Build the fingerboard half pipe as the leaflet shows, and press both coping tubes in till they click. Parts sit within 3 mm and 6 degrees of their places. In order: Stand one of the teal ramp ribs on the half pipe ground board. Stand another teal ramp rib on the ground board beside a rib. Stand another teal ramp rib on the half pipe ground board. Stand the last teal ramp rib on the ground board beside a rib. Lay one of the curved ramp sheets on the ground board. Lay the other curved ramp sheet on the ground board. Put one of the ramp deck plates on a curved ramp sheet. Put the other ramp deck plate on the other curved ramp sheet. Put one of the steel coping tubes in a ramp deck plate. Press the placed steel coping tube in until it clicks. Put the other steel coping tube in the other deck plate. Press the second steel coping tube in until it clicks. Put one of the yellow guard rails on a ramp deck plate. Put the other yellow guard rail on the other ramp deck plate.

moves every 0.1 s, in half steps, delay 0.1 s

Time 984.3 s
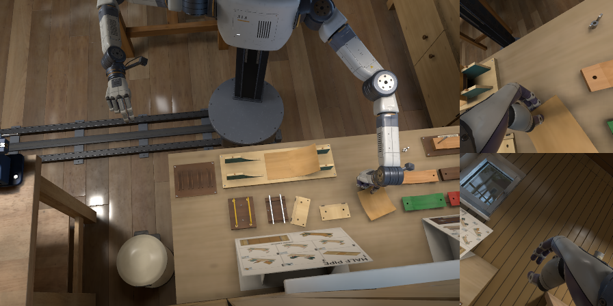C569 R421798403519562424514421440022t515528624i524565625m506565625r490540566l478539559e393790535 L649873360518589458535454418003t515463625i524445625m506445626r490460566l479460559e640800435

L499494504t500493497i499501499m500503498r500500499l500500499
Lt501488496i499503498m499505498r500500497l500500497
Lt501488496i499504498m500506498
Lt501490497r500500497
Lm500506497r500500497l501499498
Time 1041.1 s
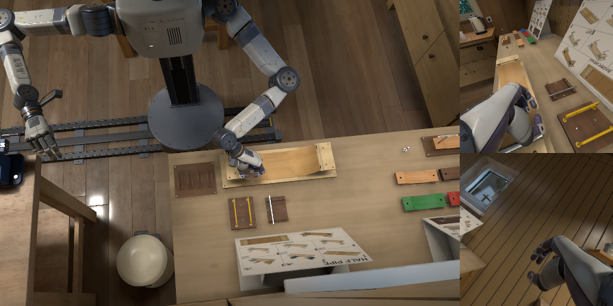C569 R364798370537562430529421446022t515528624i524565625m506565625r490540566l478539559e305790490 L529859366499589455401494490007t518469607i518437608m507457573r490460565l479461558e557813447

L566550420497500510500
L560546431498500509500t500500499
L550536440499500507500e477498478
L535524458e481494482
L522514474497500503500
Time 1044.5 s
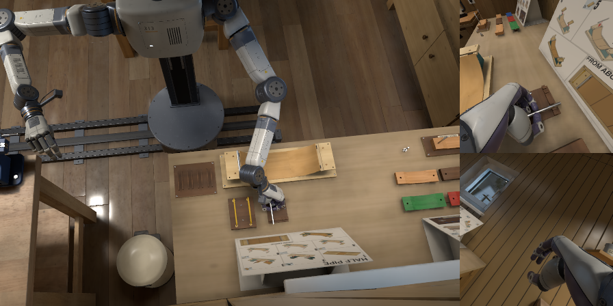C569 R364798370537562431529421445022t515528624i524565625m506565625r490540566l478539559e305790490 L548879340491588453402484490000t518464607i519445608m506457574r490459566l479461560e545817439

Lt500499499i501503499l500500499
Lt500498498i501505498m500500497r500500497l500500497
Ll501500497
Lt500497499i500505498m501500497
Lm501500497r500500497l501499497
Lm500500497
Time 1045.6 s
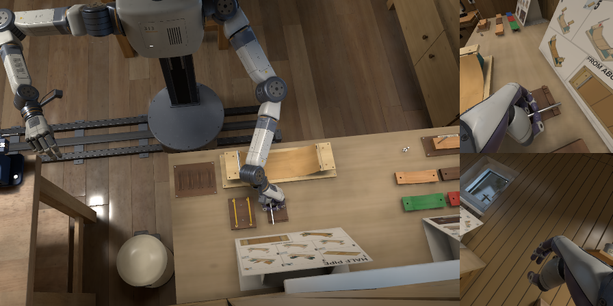C569 R364798370537562431529421445022t515528624i524565625m506565625r490540566l478539559e305790490 L548879340491588453402484489000t518464606i519446608m507457566r490460559l479460553e545817439

L516466516t500497499i500503498
L528458529t500498499m500499500r500499500l500499500
L548454545m500500502r500499501l500500501
L560454560l500500502e575474554
L570456569r500500501
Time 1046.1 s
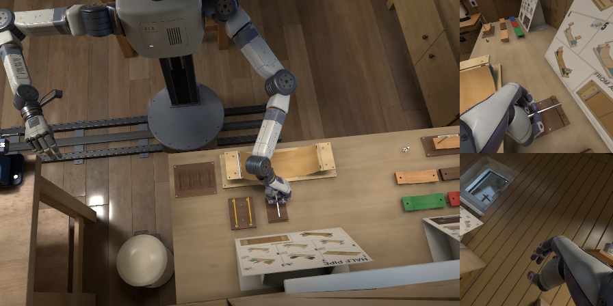C569 R364798370537562431529421445022t515528624i524565625m506565625r490540566l478539559e305790490 L555869347491588453402484489000t518464606i519446608m507456566r490458559l478459553e554814445

L574456574
L575462575t500496498
L577464577t500497499
L577472577
L577478580e550462583
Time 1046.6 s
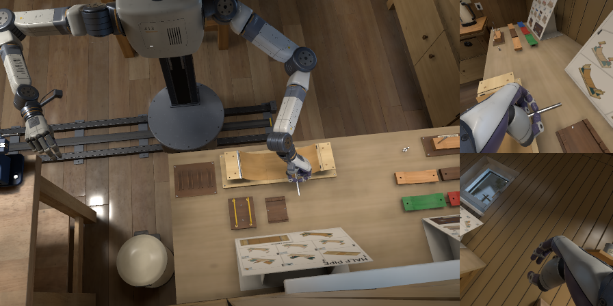C569 R364798370537562431529421445022t515528624i524565625m506565625r490540566l478539559e305790491 L574859366491588453402484489000t518464606i519446608m507456567r490459560l478459554e572807464

L577486580e545458584
L578492578
L571502572m500500501r500500501
L558506559
L542508543
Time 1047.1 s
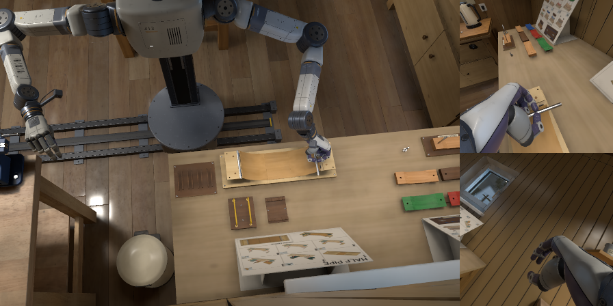C569 R364798370537562431529421446022t515528624i524565625m506565625r490540566l478539559e305790490 L593857385491588453402484490000t518464606i519446608m507456567r490459560l478459554e583798484

L527508527
L514506514
L508502506
L502500501
L500500500
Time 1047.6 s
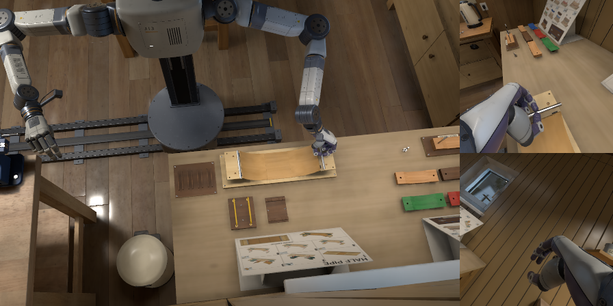C569 R364798370537562431529421445022t515528624i524565625m506565625r490540566l478539559e305790490 L598858390491588453402484490000t518464606i519446608m507456568r490459561l478459555e584795491

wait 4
L500502500
L500506500
L499512502
L499514502
L497514500
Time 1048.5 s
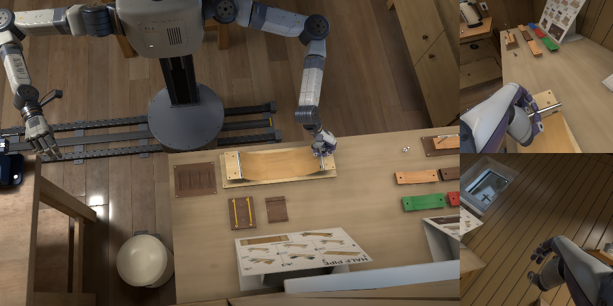C569 R364798370537562431529421445022t515528624i524565625m506565625r490540566l478539559e305790490 L598860390491588453402484490000t518464606i519446608m507456568r490459561l478459555e584795491

L497512500
L499510502
L502506501t500498499i500502499
Lt500499500i500501500
L500502500t500501500i500499500
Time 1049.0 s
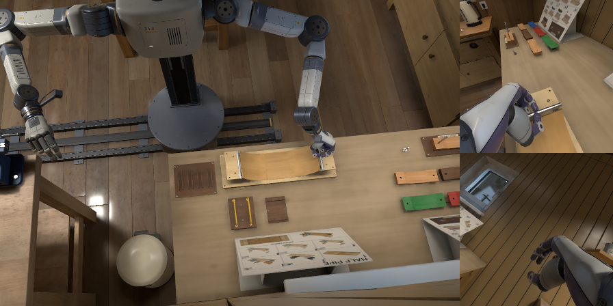C569 R363798370537562431529421445022t515528624i524565625m506565625r490540566l478539559e305790490 L598862390491588453402484490000t518464606i519446608m507456568r490459561l478459555e584796490

Lt500504501i500496500
Lt500506501i499494500
Lt500505500i499491500m500500502r500500502l500500502
Lt500500499i499491500m500501504r500501503
Lr500502503
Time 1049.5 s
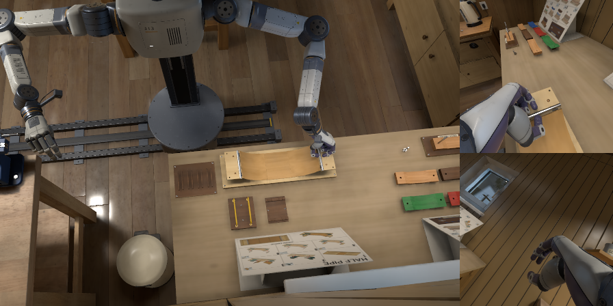C569 R363798370537562431529421445022t515528624i524565625m506565625r490540566l478539559e305790490 L598862390491588453402484490006t517470607i518441607m507456569r490459562l478459556e584796490

Lt500498500i499495501m499500504r500501503l500500502
hold
L500500500r500500502
L502498501m500500501r500500501l501502502
Li499499502
Li499500501l501501501
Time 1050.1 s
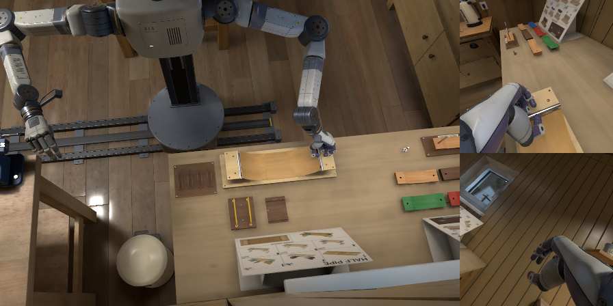C569 R363798370537562431529421445022t515528624i524565625m506565625r490540566l478539559e305790490 L598862390491588453402484489006t518468607i518436607m506457574r490460566l478460558e584796491

Li500501501
L498500499i500501500
Li500502500
Li500502500
Li500502500
L500500500501500498500i500502500
L500498500501500496500
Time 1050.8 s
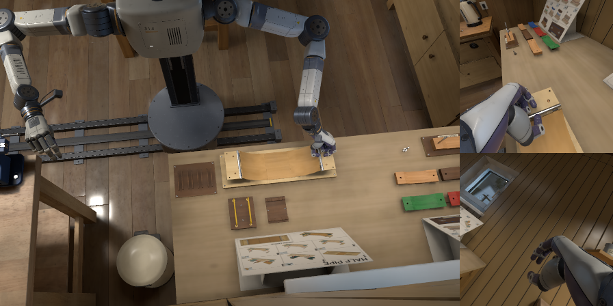C569 R364798370537562431529421445022t515528624i524565625m506565625r490540566l478539559e305790490 L598862390491588453402484489005t517468607i518437609m506457574r490460566l479461559e584796491

L498496499500500490500i500501499
L497496497502500486500
L497496497503500481500
L498496496501500483500
L498496496502500486500
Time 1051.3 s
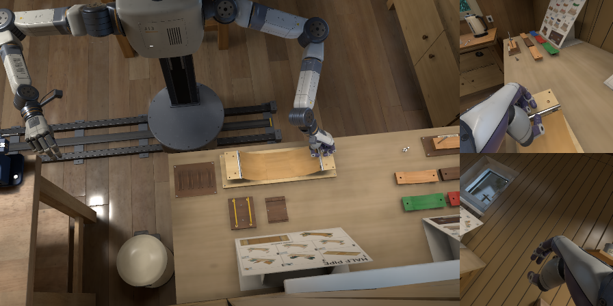C569 R364798370537562431529421445022t515528624i524565625m506565625r490540566l478539559e305790490 L598861390501589455401496489005t517467607i518438608m506457574r490460566l479461559e584797489

L498498499
hold
hold
Lt500496500i501505500
hold
Lt500496500
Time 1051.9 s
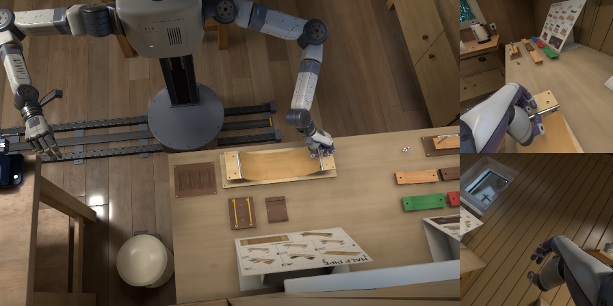C569 R364798370537562431529421445022t515528624i524565625m506565625r490540566l478539559e305790490 L597860390505589455401500489002t517466607i518440608m506457574r490460566l479461559e583798488

Li500505500
Li500505500
Lt500499500i500505500
Lt500498500
Lt500496500
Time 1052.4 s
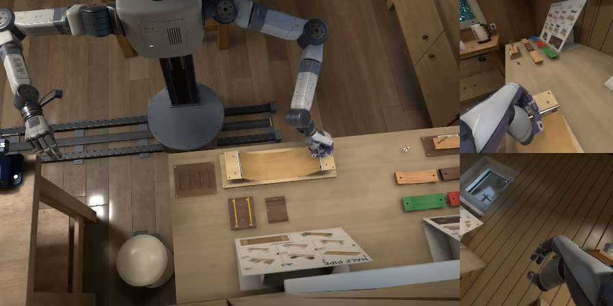C569 R364798370537562431529421445022t515528624i524565625m506565625r490540566l478539559e305790490 L597860390505589455401500489000t517463607i519447608m506457574r490460566l479461559e583798488

Lt500496500
Lt500498499
Lt501495496i501506496m500500499r500500499l500500499
Lt501498498i501504498m500500497r500500497l500500497
Lm500500497
Lm500500497r500500497
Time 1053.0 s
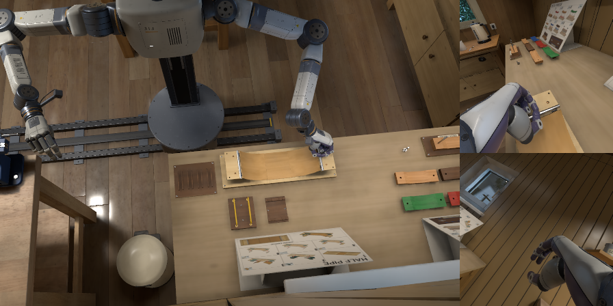C569 R364798370537562431529421445022t515528624i524565625m506565625r490540566l478539559e305790490 L597860390505589455401500489000t518460606i519449608m506457572r490460564l479461557e583798488

L500502500t500498499m500500497r500499498l500499498
L500504500
L500508500m500499498r500499499
L500512500
L500514500500502500500t500498499i500502499
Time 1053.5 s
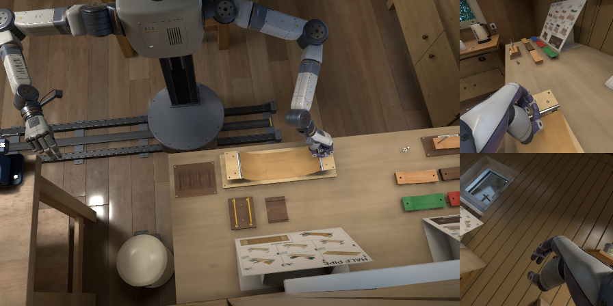C569 R364798370537562431529421445022t515528624i524565625m506565625r490540566l478539559e305790490 L598861390505589455401500489000t518460606i520449608m506456568r490459561l479460555e583798488

L500514500t500499499
L500518500t500495498i501505497m500500501
L500520500t502487493i503512492
Lt503480488i504518486m500500498r499499498l500500499
Lt503480488i504519486m500500497r500500497l500499498
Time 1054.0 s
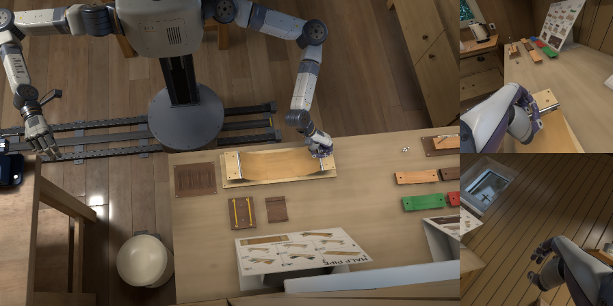C569 R363798370537561430528421446022t515528624i524565625m506565625r490540566l478539559e305790490 L597862390505589454400500490000t518459604i519449607m506456569r490459561l479460555e583799488

Lr500500497
Lm500500497r500499497l500499498
Ll500499498
Lm500499498
Lr500499499
Lm500499499
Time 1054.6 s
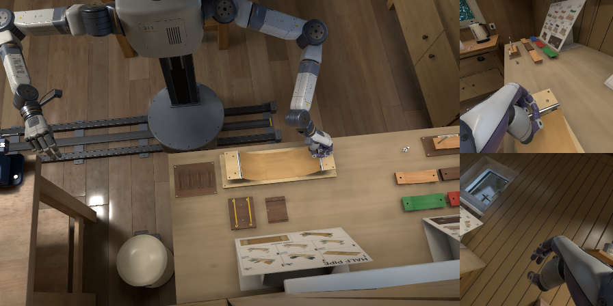C569 R363798370537561430528421446022t515528624i524565625m506565625r490540566l478539559e305790490 L597862390505589454400500490000t518459604i520449607m506455563r490458557l478458551e583799488

L502514501
L500508500
L497496500
L492482501499502502500t503480487
L476462501494506508500
L459448502488512511500t503480486
